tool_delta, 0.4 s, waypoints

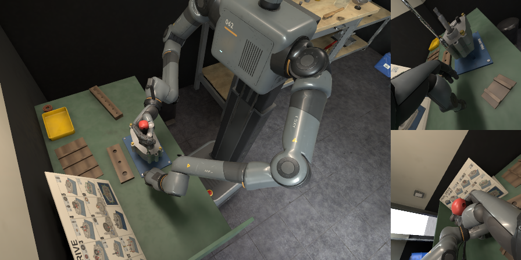R -79 671 414, 47 -2 -88, -82 36 -44, 0, tips 16 57 117, 23 44 120, 6 43 121, -14 60 120. L -57 927 366, 0 100 0, 79 0 -62, 58, tips 16 -9 124, 27 -84 125, 6 -84 125, -13 -40 67. Base. Camera 1807, 8 82 57, 99 -10 0

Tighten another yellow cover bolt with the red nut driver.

R502506498490504506500t504507496i500498499m500500501r500497499 L500499500501500500499t500500500i501500500m500500500r500500500 B500500500
